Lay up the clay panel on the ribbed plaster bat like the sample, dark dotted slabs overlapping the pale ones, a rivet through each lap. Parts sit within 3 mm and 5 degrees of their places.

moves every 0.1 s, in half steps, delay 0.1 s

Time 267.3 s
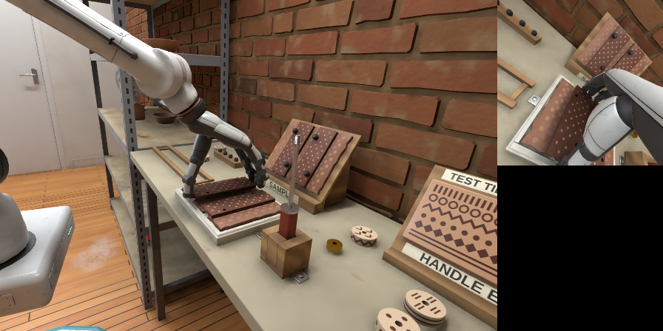C519 R488569408504600494585500553136t521476671i530659672m506660672r483652671l460650644e370460366

Rt499507501i499490503
R500498500
hold
Ri499488504
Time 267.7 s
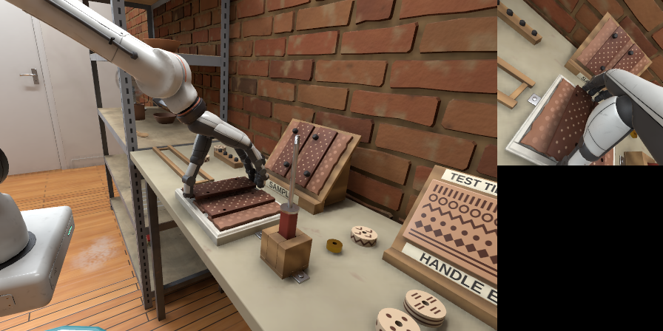C519 R489569408504600494585500553136t521476670i530660671m506660672r483652671l460650644e370460366

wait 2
R498502501497500497500
R499506503496500495500
R497508503496500495500
R499506503496500495500
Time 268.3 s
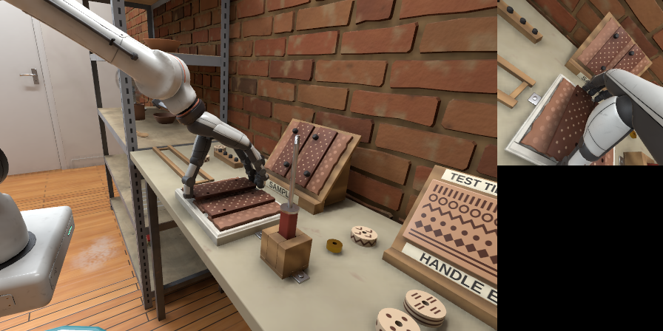C519 R489570408506599492585499553136t521476670i530659671m506660672r483652671l460650644e370460366

R498504501
hold
hold
R499500498t499505502i499492503m501496501
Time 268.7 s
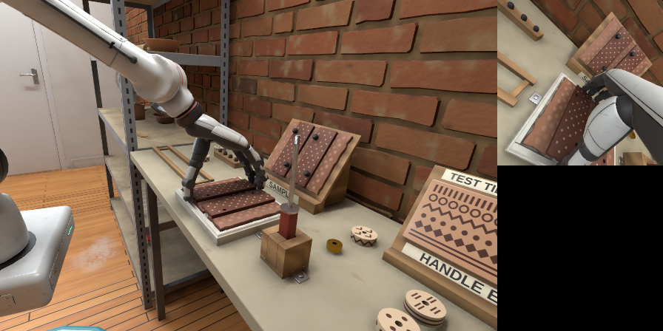C519 R488571408508599491585498553136t521475670i530659671m507660672r483652671l460650644e370460366

Rt500502500i500497501m500499500
Rt500500499i500501500m500501500r500501500
R500498500t500499499i500502499m500502499r500502499l500502499
R500492500t500498499i500502499m500502499r500503498l500503498
R499484498t498497499i500502498m500502498r500503498l500503498
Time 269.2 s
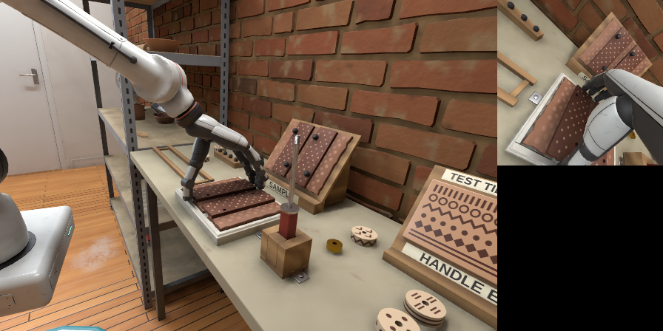C519 R488571408508599491585498553136t522474669i530662670m506662671r483654670l460650644e370460365

R499470498t500495497i500506495m500505496r500507495l500506496
R499460498t500495497i500504496m500504496r500509494l501507495
R500458500t499497497r500509494l501507495
R500468500t500499498i499500499m499500499r500506496l500507494
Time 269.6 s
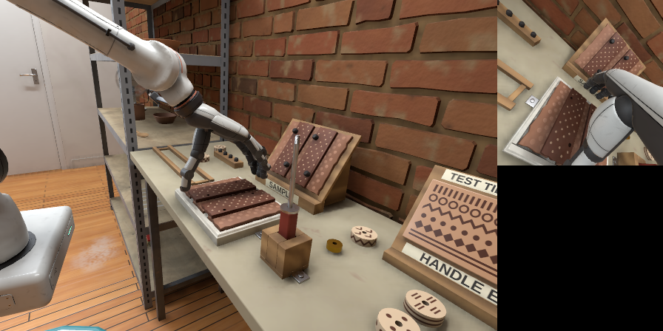C519 R489563408508599491585498553136t521468666i530666666m506666667r482664664l461658639e366460365

R498482501i499499500
hold
R499498498
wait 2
Rt500501502i499498502m500490502r500498501
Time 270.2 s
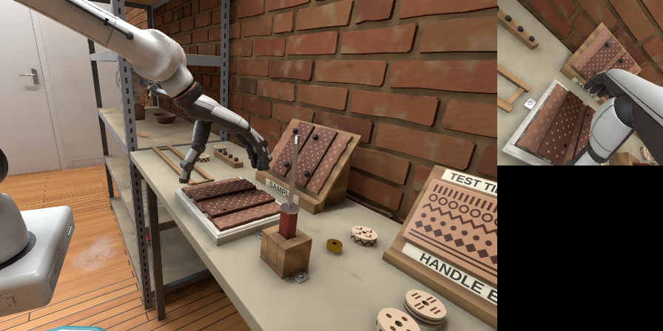C519 R488561408508599491585498553136t522468665i530665666m506666667r482666662l461659637e366460364

Rt502505505i496492506m500454500r499474504l500494504
Rt501511508i494486509m501411472r500415488l503450514
Rt503514509i493486508m503413443r503399451l508406489
Rt500512506i496490505m504447443r503427431l509409446
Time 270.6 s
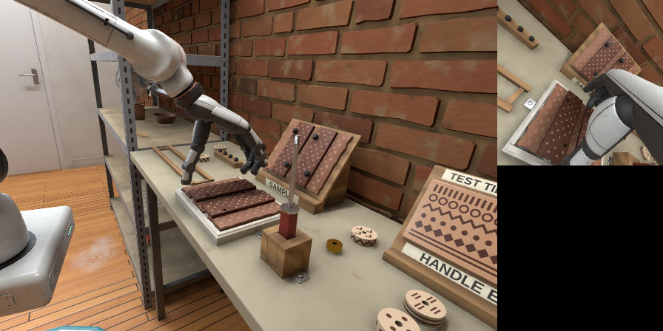C519 R488561408508599491585498553117t523478672i523654674m506579641r482583650l464605652e366460364

Rt499507503m502484471r503473446l506451435
Rt498502501m500497490l502490458
R500500500m500499495r501499494
Rr501500497l500501496
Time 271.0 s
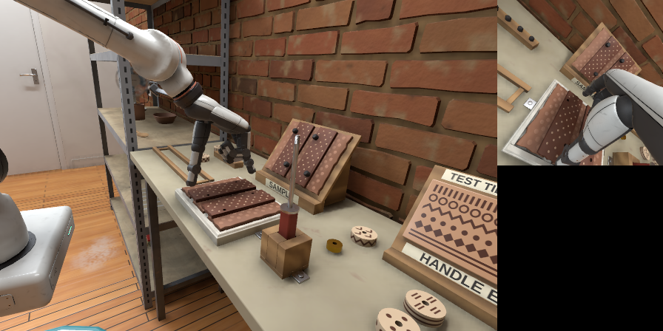C519 R488561408508599491585498553100t522484675i522649676m508562607r486557596l469555586e366460364

Rl501501498
Rt499504501i499492502
R498498507t499509502i499486502
R494498519502500499500t500514501i500483501
R488500542503500501500t500512501i500487500
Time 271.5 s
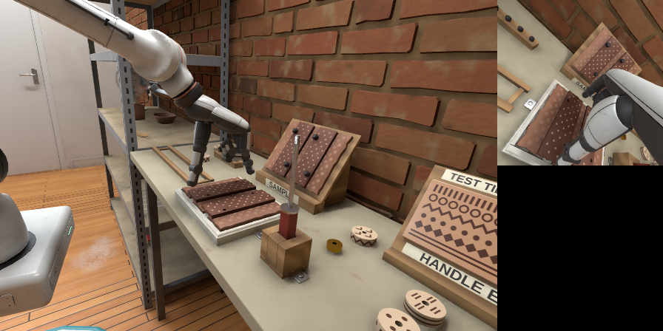C519 R488561410508599491585498553085t521492677i521634678m508562606r486557594l470556585e366460364

R483500564503500501500i500489500
R484500587504498501500i500488500
R486502599507498502500t500502498i500487500
R492504604507500502500t500508499i500488497
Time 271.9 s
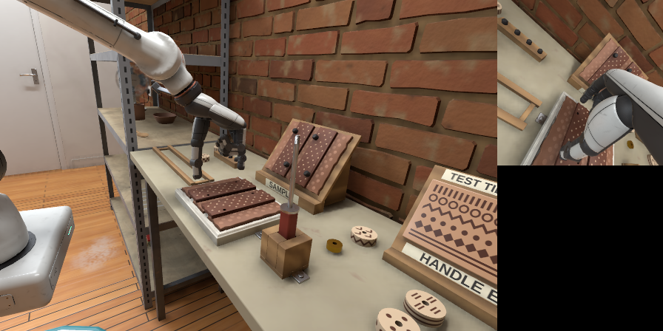C519 R485561428507600494584498554068t521500677i521619678m508562606r486557594l470556585e370460365

R497506606507500502500t500510499i500488488
R506508608507500502500t500511500i501487481
R513510605507498502500t500512500i502489483
R519510603509498501500t500511497i502490490
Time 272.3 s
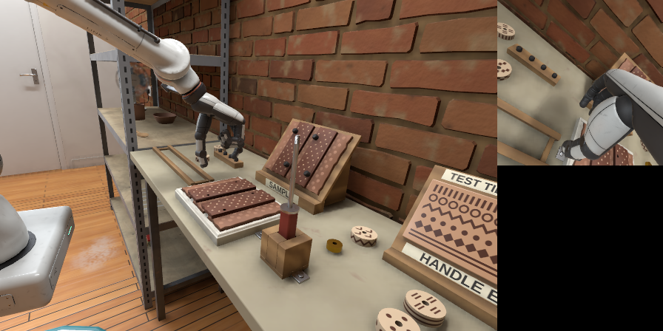C519 R485563448505600496584498553049t521512677i522603662m508562606r486557594l470556585e381461373

R524512599509500501500t500511492i501490497
R530512591t501511484i501490499
R532512580506500500500t502511481i501495500
R527508558508498499500t502511486i501495500
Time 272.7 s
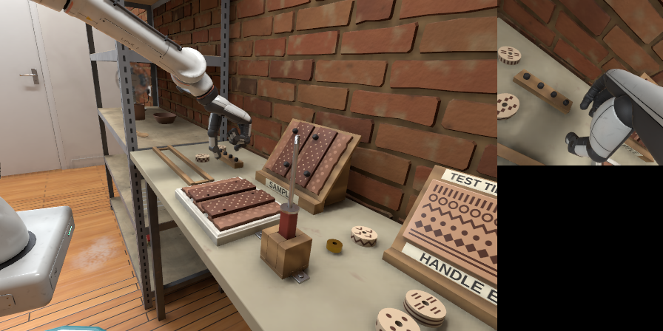C519 R490566469504600499584497554027t522528665i524592657m508562606r486557594l470556585e392464385

R518504536t502510493i501496500
R509498516t501508498i500496500
Rt501506500
Rt500504500
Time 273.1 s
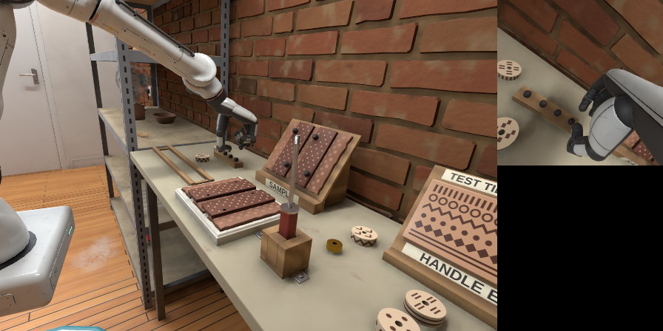C519 R494567477504600502584496554014t524540655i525588657m508562606r486557594l470556585e395466388

Rt500503500
Rt500504500
Rt500499500
Rt500502499i500497498m500500499r500500499l500500499
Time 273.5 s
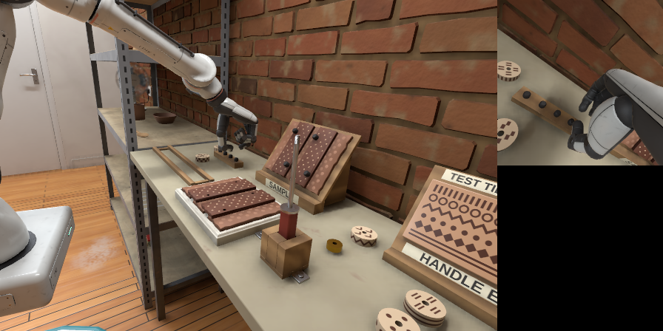C519 R494567477504600502584495554010t524543655i525588657m509562605r486557594l470556585e395466388

Rt500502500i500499500m500501500r499500500l500499500
R499496496t500503499i500497499m500500499r500500499l500500499
Rt501504499i501496499m500500496r500501497l500500497
Rt500501500i500501500m500500501r500501500l501500500
Rr500500501l500500501
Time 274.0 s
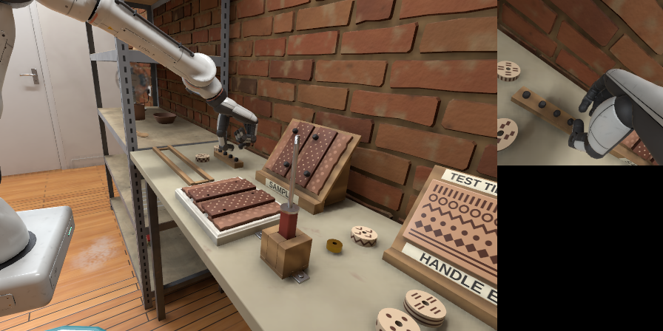C519 R494567476504600503584495554004t525547654i526584656m509561602r486557592l470556583e395466387

R499504498i499502501
R501518497l500500501
R503528497
R501530497
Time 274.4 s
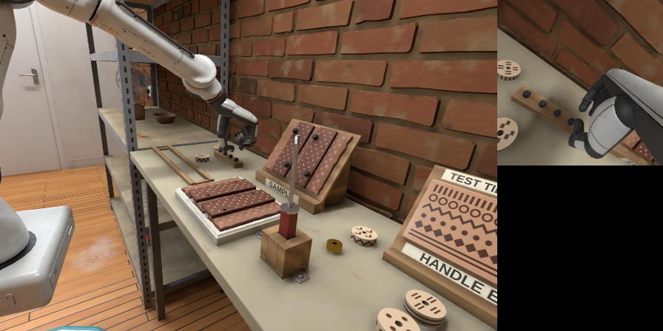C519 R494569476504600502584495554006t525547654i525587657m509561605r486557593l470555584e397466388

R499526498
R499520498
R499512498
hold
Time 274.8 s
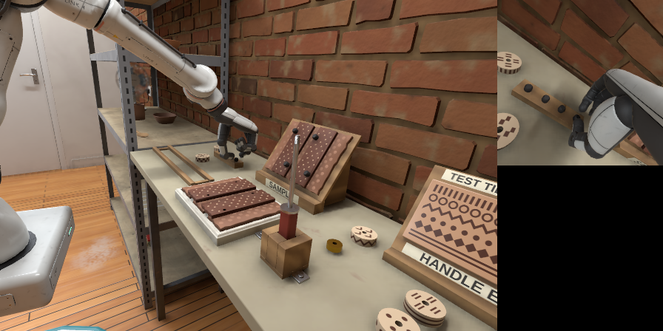C519 R495575476504600502584496554006t525546654i525587657m509561605r486557594l470555585e398467390

R499500496
hold
R499498498
Rt500504500i501495499
Rt500505500i501494499
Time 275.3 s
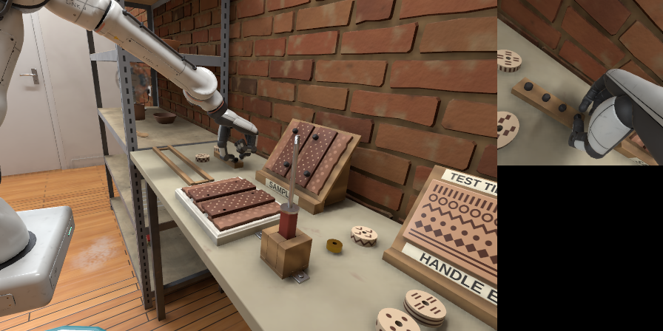C519 R495576476504600503584495554006t525547654i525587657m509561605r486557594l470555585e398467390

hold
Rt499503500i500495500
Rt500499500i500499500
Rt500501499i500498499m500500497r500501497l500501497
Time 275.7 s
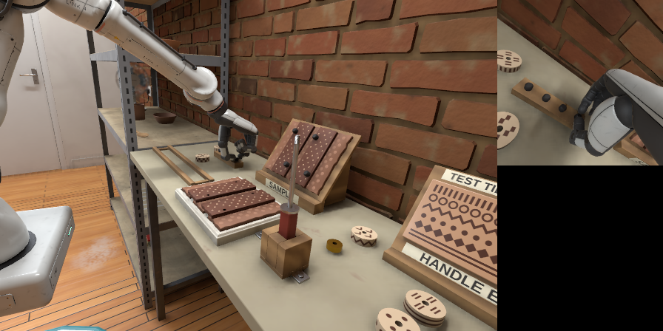C519 R495576476504600502584495554000t524551655i526581657m509561605r486557594l470555585e398467390

Rm500499495r500500496l501501496
Rt500503499i500496499r500500496
R499494498m500500495r500500496l501501496
R499482498t500503499m500500495r500500496
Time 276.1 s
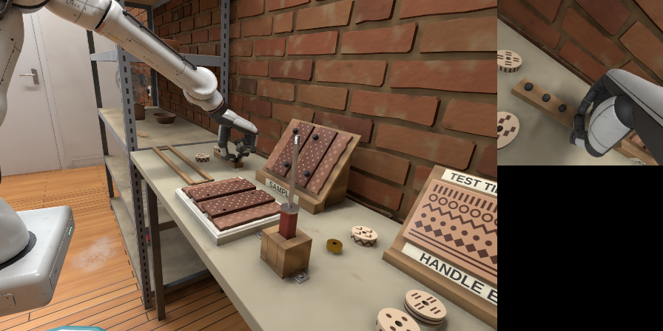C519 R495576476504600502584495554000t524551654i526580656m509561601r486557590l470556581e398467390

R498468494i500498499r500500496l500501497
R499458490m500501497r499501497l500501497
R500458475r499502498l500500499
R501466445m500501500r499501500
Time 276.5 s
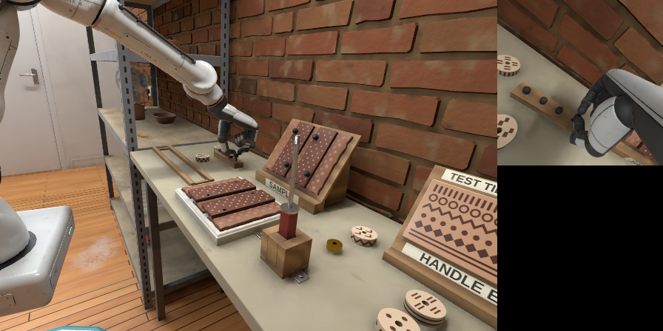C519 R495569475504600503584495554000t524551654i526580657m509562596r486558585l470558577e395466387

R502476415
R503484398
R503490394
R503492392
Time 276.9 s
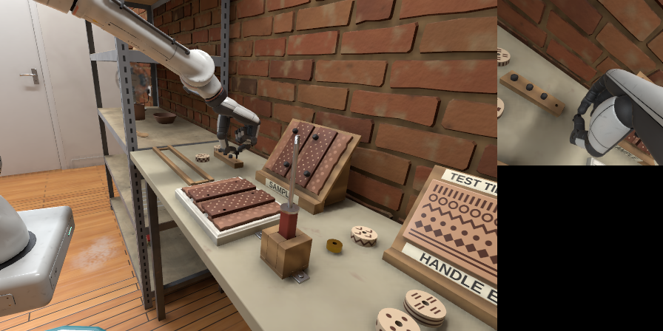C519 R496564454504600503584495554000t524551654i526580657m509562596r486558585l469557577e388462377

R503492392l501500501
R504492389i501497499r500501500l501500500
R503492392t501504499i501497498m500501499r500501499
R504496402i501496498m500501498r500501498l500500498
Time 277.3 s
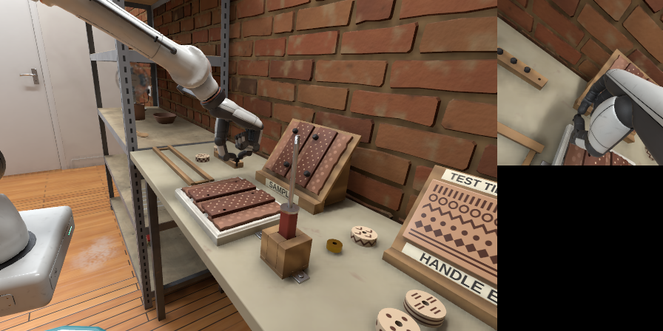C519 R496563434504600504584494554000t524551654i526580657m509562596r486558585l470558577e381460370

R502504422m500501497r500501497l500501498
R501514451l500501498
R501518477m500500498r500501498
R501512491
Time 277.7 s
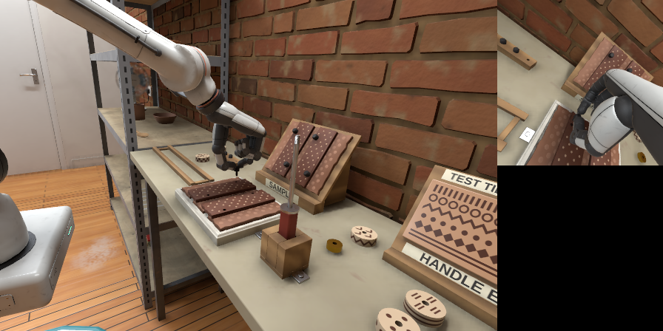C519 R497564420504600504584495554000t524551655i526580657m509563593r486559583l469558575e379460368

Rt500503499i500498499m500500501r499500500
Rm500499502r500499502l501499501
R497500499m500499503l501499502
Rm500500503r500500502l501499502
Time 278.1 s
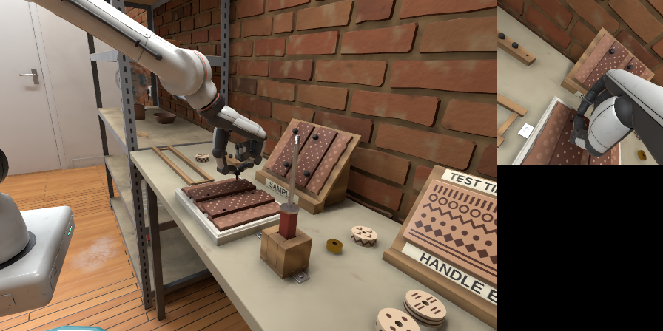C519 R497566420504600503584495554000t524551655i526580657m509562594r486559584l469558576e379460368

R497502499
R497504499
R497508499
R497508499
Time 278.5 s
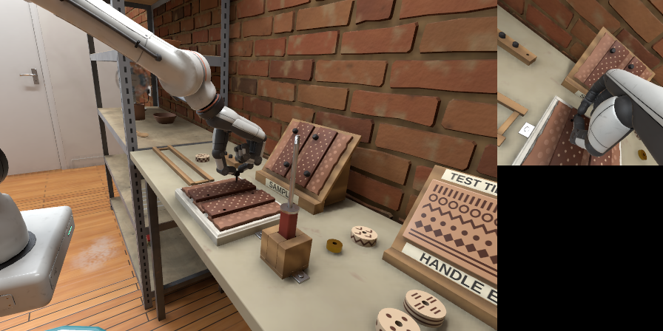C519 R497567420504600503584495554000t524551655i526580657m509563596r486559585l469557577e380460368

R497508499
R499508498
R500508500r500500501l501500501
R500508500
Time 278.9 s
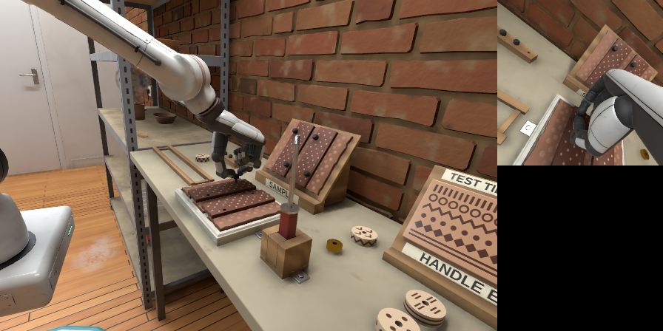C519 R497569419504600503584495554000t524551655i526580657m509563596r486559585l469557577e380460369

R500508500
R499508498
R497506499
R498504501
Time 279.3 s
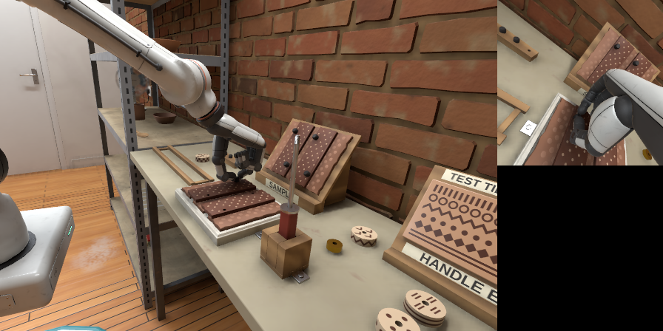C519 R497571420504600503584495554000t524551655i526580657m509563596r486559586l470557578e381460369

hold
hold
R499502498
Rt500501500i500499500
Rt500499500i500501500
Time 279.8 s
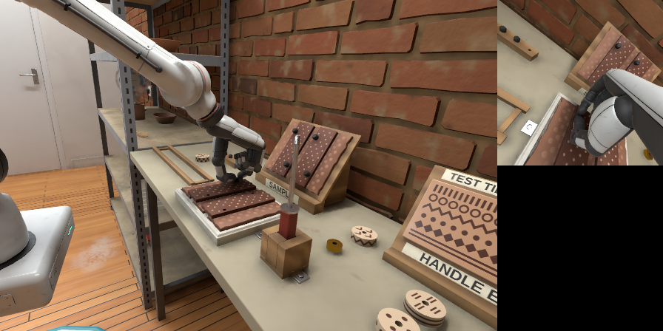C519 R497571420504600503584495554000t524551655i526580657m509563596r486559586l470557578e382460369

R497498499
R499490503t500497500i500502500
R499480511t500497500i499503500
R495480537t500496500i499506500m500500503r500500503l500499502
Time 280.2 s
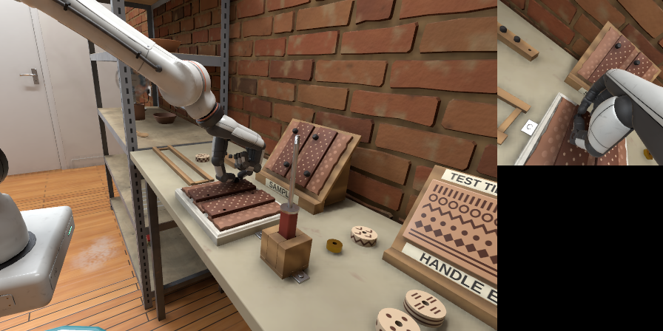C519 R497570420504600503584495554001t524549655i526582657m509563596r486559586l470557578e381460369

R492486566r500498504l500498504
R489494588m500500503r500498505
R487500597m500500503r500498504l501499503
R487502603m500500503r500500503l501500503
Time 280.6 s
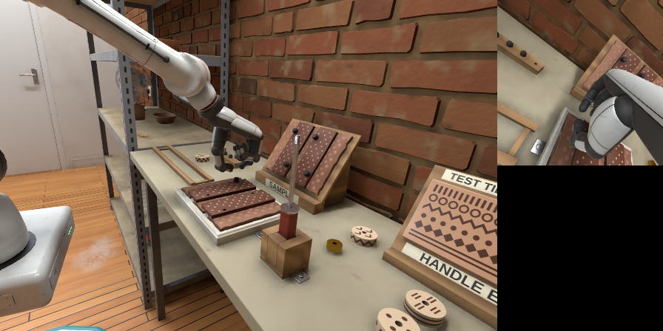C519 R495568435504600502584496554007t524546655i525587657m509563599r486557590l469555582e384461372

R487502603m500500503r500500503
R487502601m499500503
R487502601m499500503l500500501
R487502601
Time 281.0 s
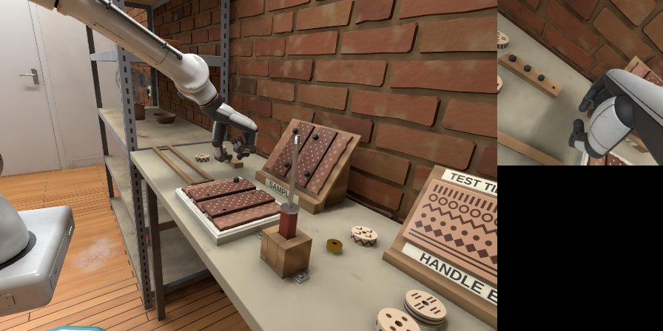C519 R492569460504600502584496554007t524546655i525588657m509562603r486557594l470555584e390463380

R488502599m500500502
R489502588
R491502576
R492500553m500500501
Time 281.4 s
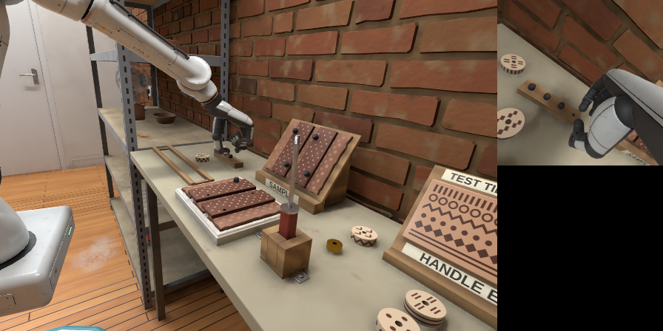C519 R490570478504600501584496554007t524546655i525588657m509562605r486557594l470555585e395466389

R494498533
hold
R498498501
hold
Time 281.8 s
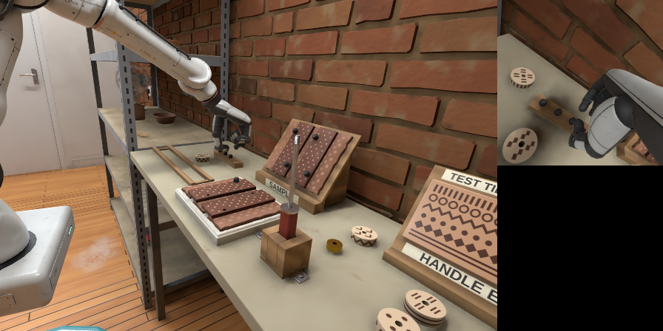C519 R489570485504600502584496554007t524546655i525588657m509562605r486557594l470555585e396467391

hold
R501512496
R501524496
R499528496
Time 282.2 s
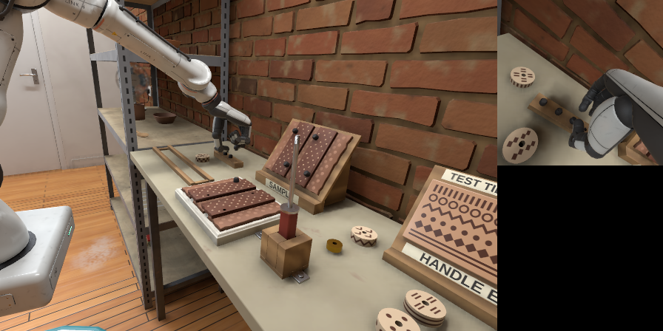C519 R489574485504600502584496554007t524546655i525588657m509562605r486557594l470555585e397468392

R499518498
R499508498
hold
hold
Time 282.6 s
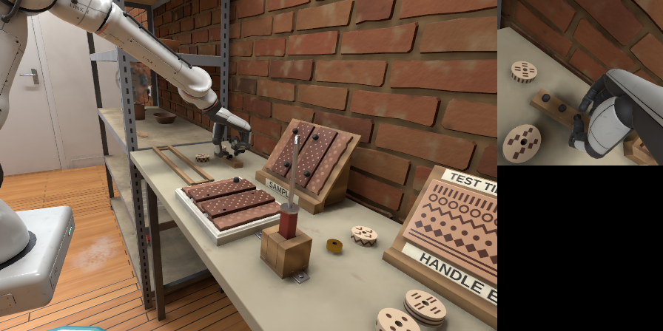C519 R489576485504600502584495554007t524546655i525588657m509562605r486557594l470555585e397468393

hold
Rt500505500i500495500
hold
Ri500495500
Rt500503500i501494500
Rt500499499i500498499
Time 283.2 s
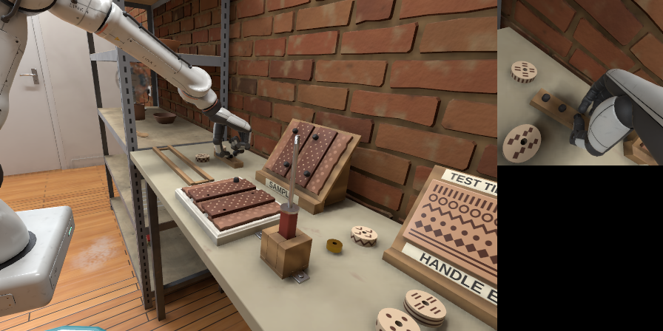C519 R489576485504600502584495554001t524550655i525584657m509562605r486557594l470555585e397468393

Rt501501498i501497498m500500497r500501497l501501498
Ri500499498m500499495r500500496l501501496
Rt500503499i500497499m500500495r500500496
Rm500500495r500500496l501500496
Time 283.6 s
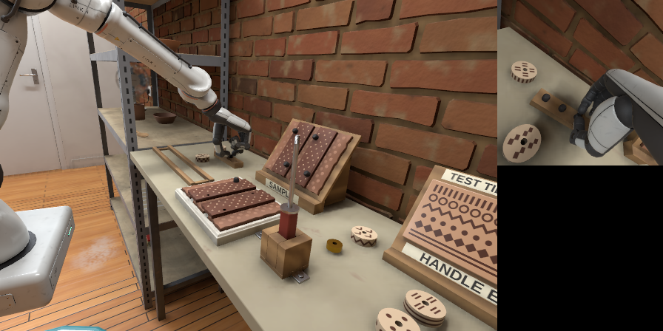C519 R489576485504600502584495554000t525551654i526580656m509561601r486557590l470556581e397468393

Rm500500495r500500496l500501497
R499492498t500503499i500497499m500500496r500500496l500501497
R499482498t501504499m500500496r500501496l500501497
R498468494m500501496r500501496l500501497
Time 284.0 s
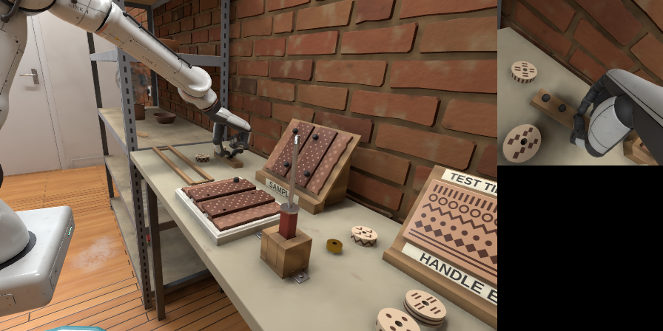C519 R489575485504600502584495554000t524551654i526580656m509562596r486557586l470557578e397468392

R499458490l500501497
R498460473m500501498r499501498
R493470447
R490478419i501496498m500501499r499502499
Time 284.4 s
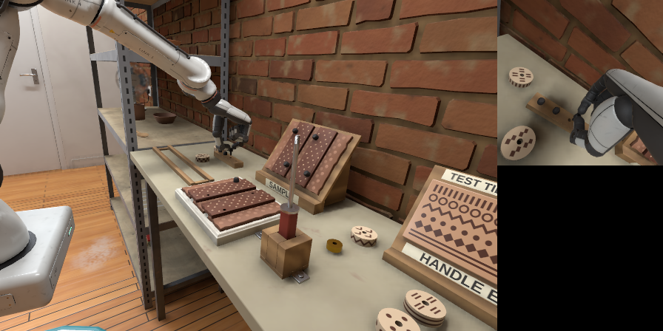C519 R489567481504600503584495554000t525551654i526580656m509563592r486558583l469558575e393465387

R489486403
R489492396
R489494394
R488494392
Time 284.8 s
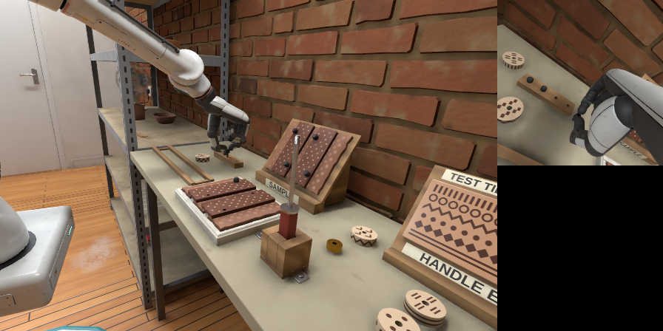C519 R487565458504600503584494554000t525551654i526580656m509564592r486560582l469558574e384461375

R488496392
R491496394
R491494396
R491494394
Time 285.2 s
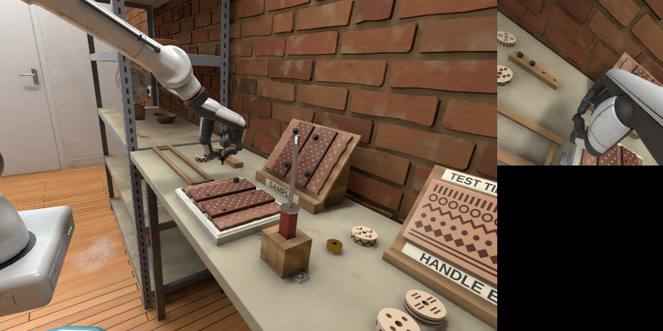C519 R485564436505600504584494554000t525551654i526580656m509564592r486560582l469558574e373460367

R488496392
R489496394
R491496394
R492498397
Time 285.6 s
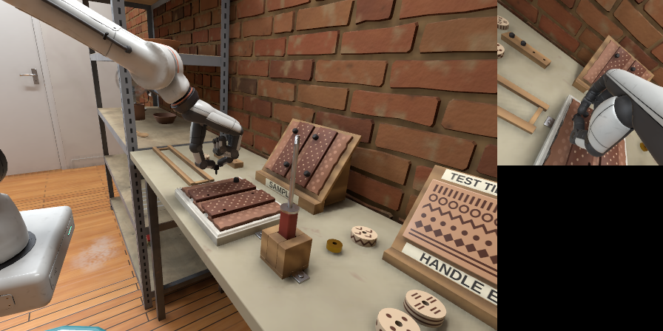C519 R483563416505600504584494554000t525551654i526580656m509564592r486560582l469558574e362460364

R492502410
R493508433
R496516461
R498518482
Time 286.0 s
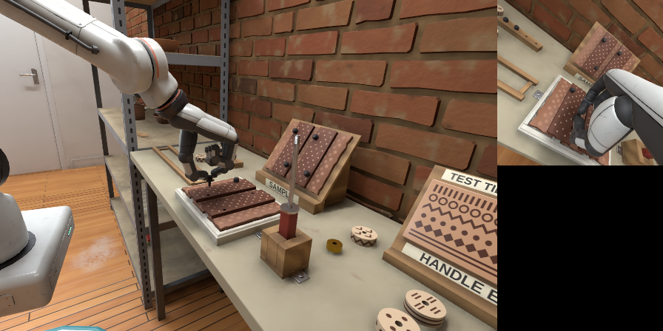C519 R481563399505600504584494554000t525551654i526580656m509564592r486560582l469558574e359461365

hold
R501502497496502501500
hold
R500500500
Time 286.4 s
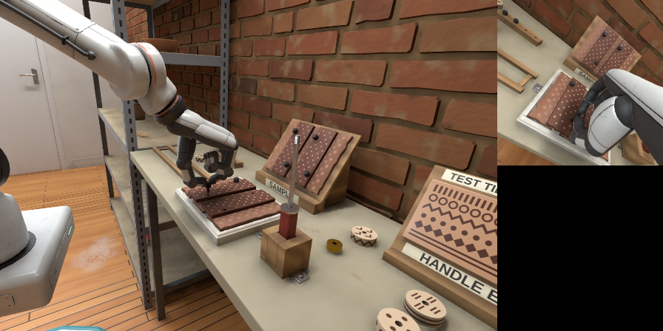C519 R481565398504600502584496554000t525551654i526580656m509564592r486560582l469558574e360461365

hold
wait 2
R501500502
hold
R500500500502500499500
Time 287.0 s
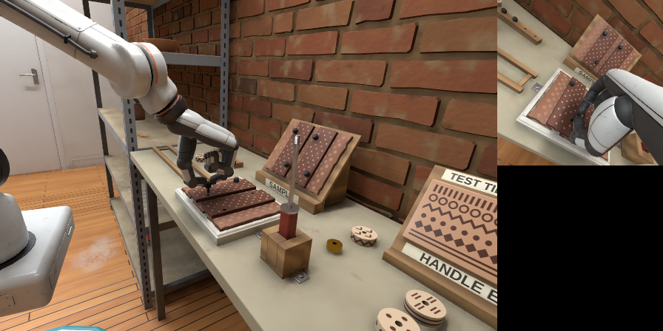C519 R481566398504600502584496554000t525551654i526580656m509564592r486560582l469558574e360461365

hold
hold
hold
R499502498
R499506496
